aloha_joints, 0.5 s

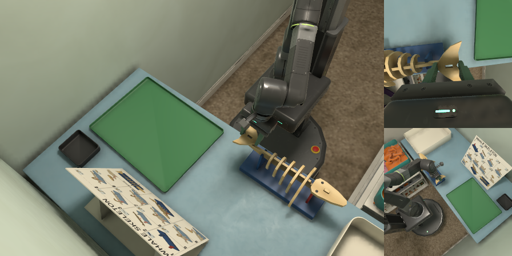R joints -27 11 109 -12 53 -146, 420 72 155, 19 -8 -98, -1 -100 8, 51. Torso joints 355. Base. Camera 951 363 1185, -36 -39 -85, -65 75 -7
[-0.472, 0.189, 1.909, -0.203, 0.921, -2.554, 0.46, 0.355, 0.000, 0.000, 0.000]

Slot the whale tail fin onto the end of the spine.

[-0.475, 0.202, 1.923, -0.207, 0.895, -2.544, 0.35, 0.355, 0.000, 0.000, 0.000]
